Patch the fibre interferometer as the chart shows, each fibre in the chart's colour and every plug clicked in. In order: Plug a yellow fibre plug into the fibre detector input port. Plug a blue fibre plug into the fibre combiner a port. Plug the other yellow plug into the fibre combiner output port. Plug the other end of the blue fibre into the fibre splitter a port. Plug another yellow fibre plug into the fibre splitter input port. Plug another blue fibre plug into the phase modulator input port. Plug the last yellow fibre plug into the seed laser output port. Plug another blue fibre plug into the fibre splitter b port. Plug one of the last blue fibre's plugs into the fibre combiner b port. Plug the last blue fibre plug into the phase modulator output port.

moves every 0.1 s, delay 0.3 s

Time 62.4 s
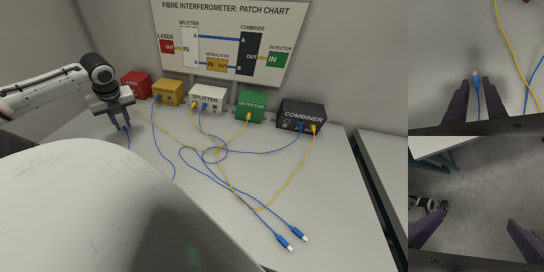C545 R631558171500600500571500429128e573500125 L418610372483595525584500555027e381550297 E545545

hold
hold
L500500500
L500499500
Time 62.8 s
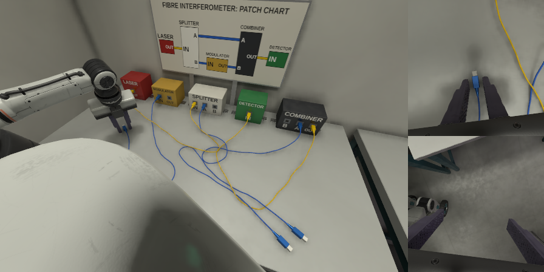C545 R631558171500600500571500429128e573500125 L418612372483595526584501554012e381549297 E545545

L500492500e500504499
L501484500
L506479500500501500500
L515477501500504500500
L532482503500510500500
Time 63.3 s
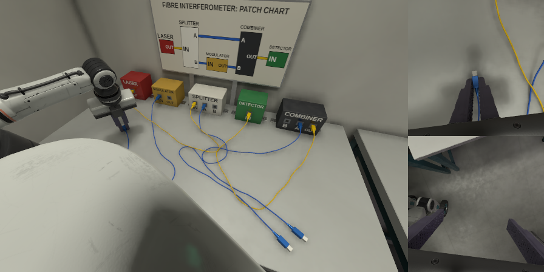C545 R631558171500600500571500429128e573500125 L418611372483595526584500554011e381550297 E545545

L549489505500515500500
L557494505500517500500
L558497505500518500500
L559498505500518499500
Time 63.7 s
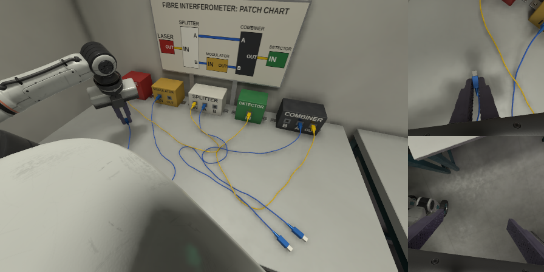C545 R631558171500600500571500429128e573500125 L426602372485595527588500547011e383548302 E545545

L559499505500518499500
L558499505500518499500
L558498506500518499500
L559498506500518499500
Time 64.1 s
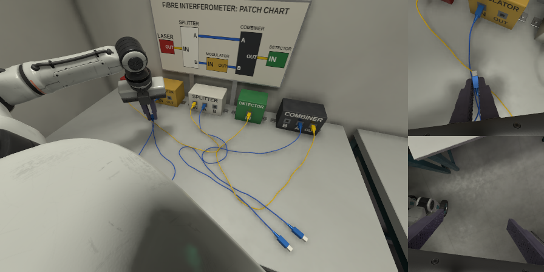C545 R631558171500600500571500429128e573500125 L455600375494595530598501519011e395539321 E545545

L559498506500518499500e537483525
L559501509500518500500e541482524
L557502512501516500500e542487521
L544506513501512499500e535494515
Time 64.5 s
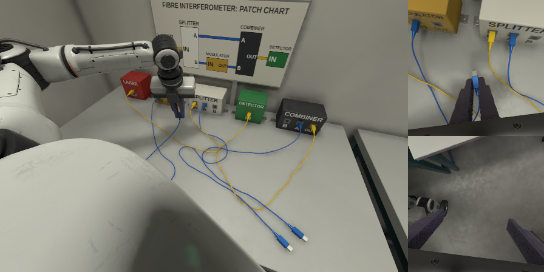C545 R631558171500600500571500429128e573500125 L478599377501595531600500494011e406535331 E545545

L528507513500508499500e522496508
L513505509500504499500
L504502505
L500501502
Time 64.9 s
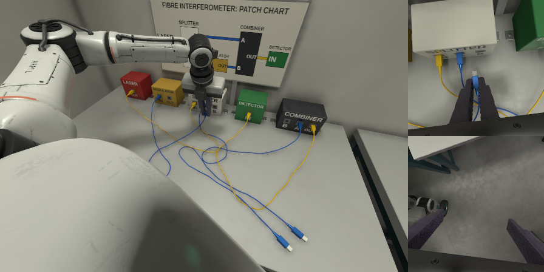C545 R631558171500600500571500429128e573500125 L502601382508595530596501471011e424529341 E545545

hold
hold
L501500505
L502500510
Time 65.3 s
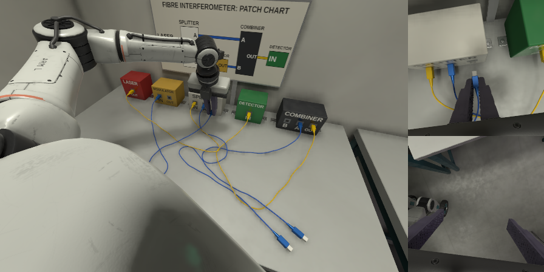C545 R631558171500600500571500429128e573500125 L505602384510595529595500468011e428528342 E545545

L503500510
L503500508
L503500507
L503500507
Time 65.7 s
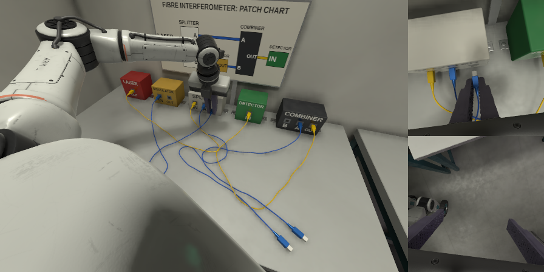C545 R631558171500600500571500429128e573500125 L506602387510595529595500468011e429528342 E545545

L503500508
L503500509
L504500512
L505500515
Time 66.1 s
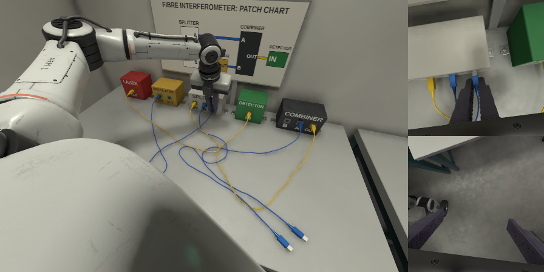C545 R631558171500600500571500429128e573500125 L507602391510595529595500468011e432528343 E545545

L504500513
hold
L501500505
L499500499
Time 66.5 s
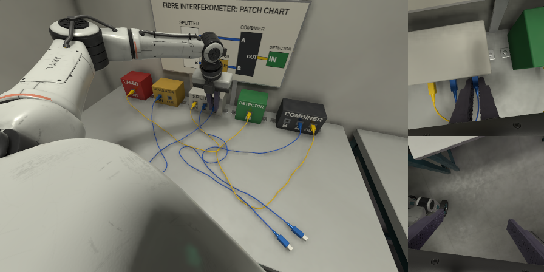C545 R631558172500600500571500429128e573500126 L508602393509596527595500468011e434528344 E545545

L499500498
hold
hold
L499500498500500500516
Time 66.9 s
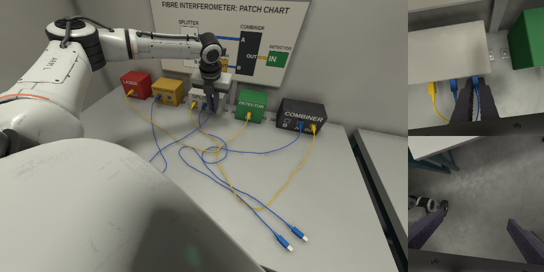C545 R631558171500600500571500429128e573500125 L508602392510595529595500468011e432528343 E545545

hold
hold
hold
hold
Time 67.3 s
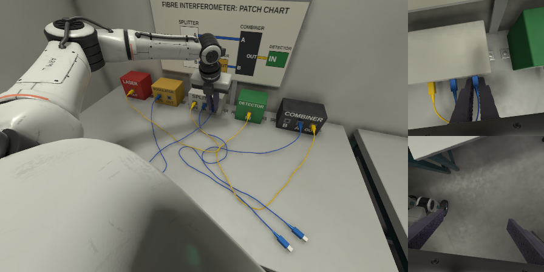C545 R631558171500600500571500429128e573500125 L508602392510595530595500468011e432528343 E545545

hold
L500496499
L499490497
L500485492500502500500
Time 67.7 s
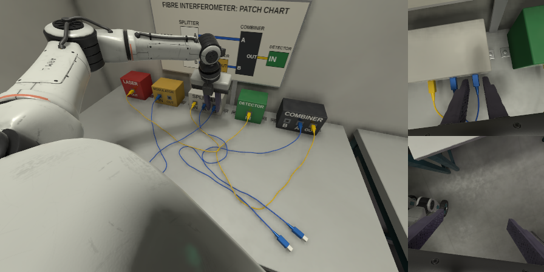C545 R631558171500600500571500429128e573500125 L507602391510595529595500468027e432528343 E545545

L502482485500505500500
L508485472500513500500
L517492456500523500500e493494497
L523497446500529500500
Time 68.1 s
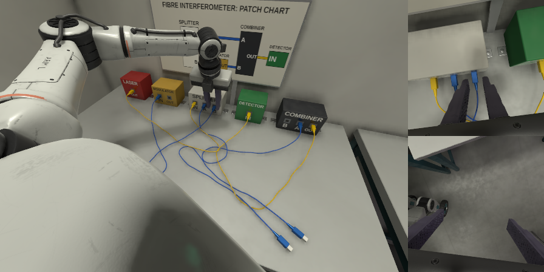C545 R631558171500600500571500429128e573500125 L508596388511595529593500464027e429527342 E545545

L524501443499531501500
L525503443499532500500
L525503443499532500500
L525503442499532500500e514497504
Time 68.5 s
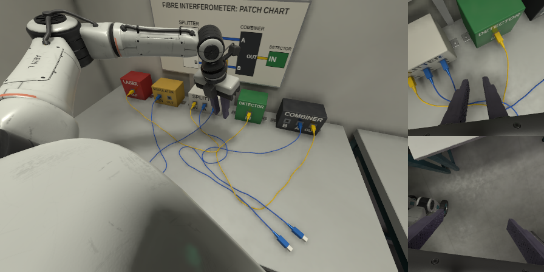C545 R631558171500600500571500429128e573500125 L515594369521595524575500434027e427526341 E545545

L525503442500533500500e519494504
L525503443500533500500e523496505
L525503443499532500500e529497505
L525503443499532500500e535496504
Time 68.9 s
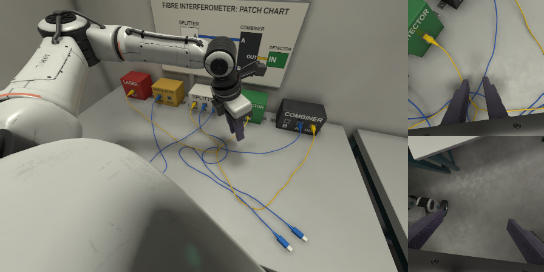C545 R631558171500600500571500429128e573501125 L527596343529595511535500406027e431526343 E545545

L525502443499532500500e540496502
L525502442499532500500
L525503443499532499500
L525504444500531499500
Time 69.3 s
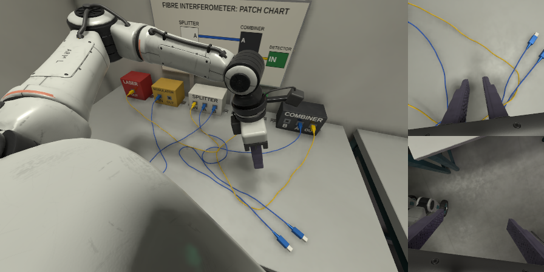C545 R631558171500600500571500429128e573500125 L538597317530595496485501401027e445524345 E545545

L525506444500531500500e553502490
L521508453499526500500e546504488
L514509469499518499500
L506508484500510499500
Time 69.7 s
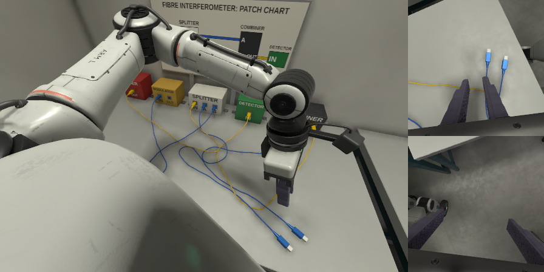C545 R631558171500600500571500429128e573500125 L549598292524595482440500420027e466524344 E545545

L502504494
L501502499
hold
hold
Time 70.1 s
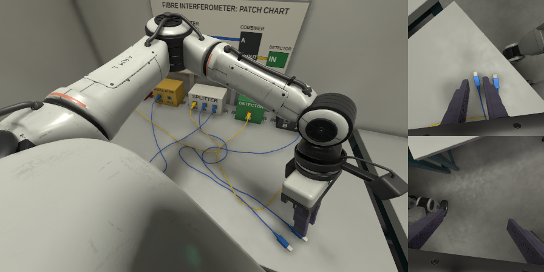C545 R631558171500600500571500429128e573500125 L554602279519595476422500437027e481526339 E545545

hold
L499508500500498500500
L498516500500496500500
L498518500500496500500
L500517500500497500500
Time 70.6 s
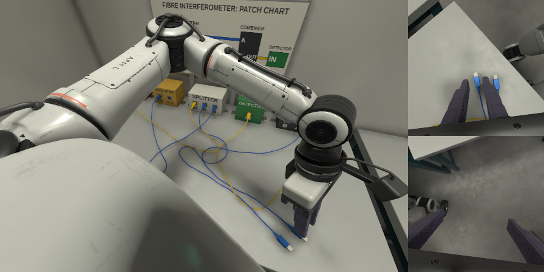C545 R631558171500600500571500429128e573500125 L554602279520595476422500437027e482526339 E545545

L500514500
L500510500500500500473
L500505500
hold
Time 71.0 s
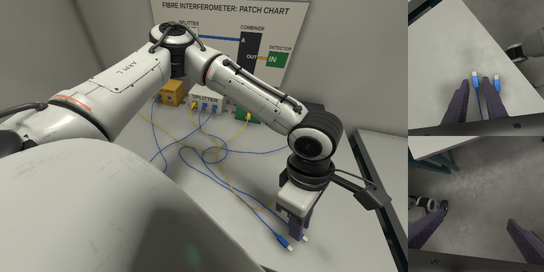C545 R631558171500600500571500429128e573500125 L554610279521595477426500433027e482530340 E545545

hold
hold
hold
L500499500
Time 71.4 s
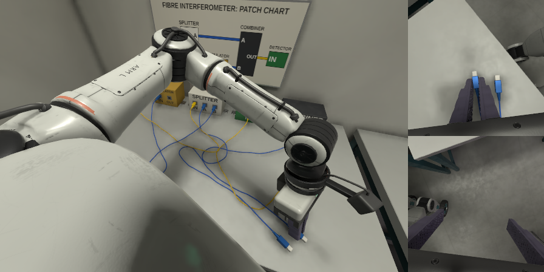C545 R631558171500600500571500429128e573500125 L554612279521595477426500433011e482531340 E545545

L500492500
L500483501500499500500e496489501
L502478507500495500500e494485501
L504478516500488500500e490486502
L508483534500473500500e484487504
L512489551499460500500e481490505
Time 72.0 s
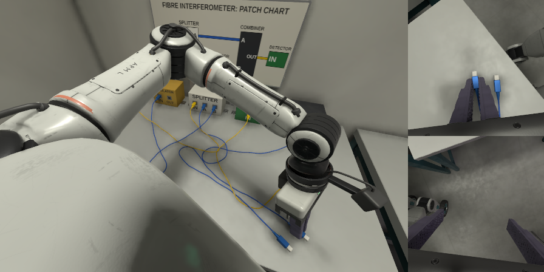C545 R631558171500600500571500429128e573500125 L554609279521595477426500433011e482529340 E545545

L515494560500454500500e487492503
L515497562500452500500e494491500
L515498563501452500500
L515498563501451500500
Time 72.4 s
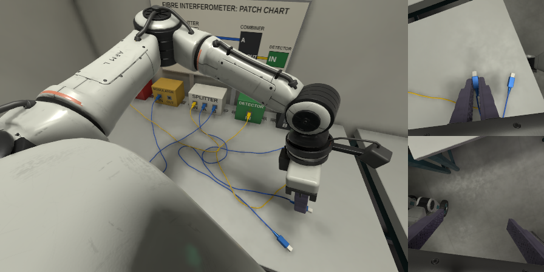C545 R631558171500600500571500429128e573500125 L557601294528595486457500409011e475523341 E545545

L515498563500451500500
L515499563500451500500e521498492
L516501565501452500500e528501489
L517503565501455500500e534507486
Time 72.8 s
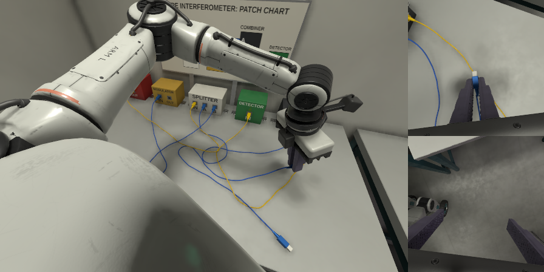C545 R631558171500600500571500429128e573500125 L565600325528595512539499408011e477521340 E545545

L514506553501466500500
L510507537501479500500
L506505520501490499500
L503503507
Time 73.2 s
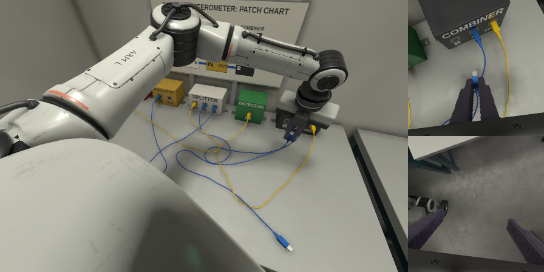C545 R631558171500600500571500429128e573500125 L571600351515595526586500450011e487522336 E545545

hold
hold
hold
L502500505
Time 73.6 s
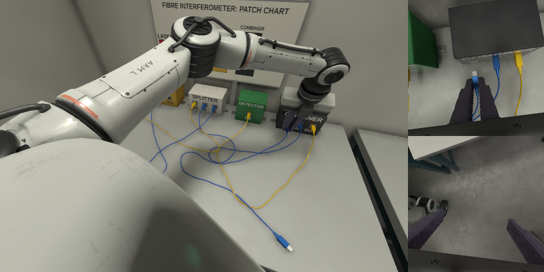C545 R631558171500600500571500429128e573500125 L574602361510595529595500468011e493526333 E545545

L504500509
L504501509
L503500508
L503500507501500500500
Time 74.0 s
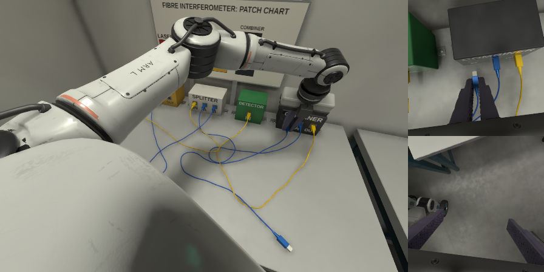C545 R631558171500600500571500429128e573500125 L574602363510595529595500468011e494527333 E545545

L503500507
L503500508
L503500509
L504500512
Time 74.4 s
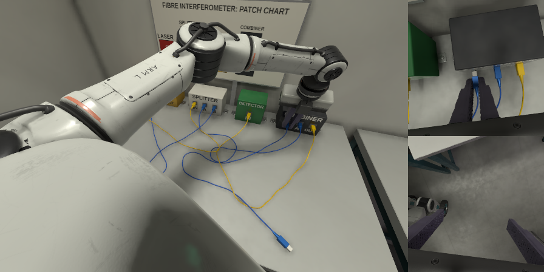C545 R631558171500600500571500429128e573500125 L575603366510595529595500468011e496528332 E545545

L505500515
L504500513
L504500511
L502500505
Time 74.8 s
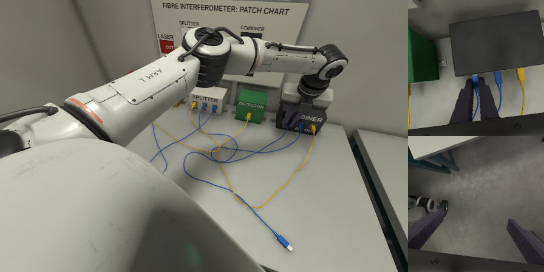C545 R631558171500600500571500429128e573501125 L577603369509595528595500468011e499530331 E545545

L499500499
L499500498
L499500498
hold
